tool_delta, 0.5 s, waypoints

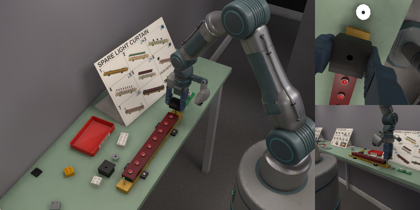R 95 1189 1165, 0 100 0, 87 0 -49, 47. Base. Camera 1276, 0 71 70, 100 0 0

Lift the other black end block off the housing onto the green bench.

R400439517500500501490 B500500500
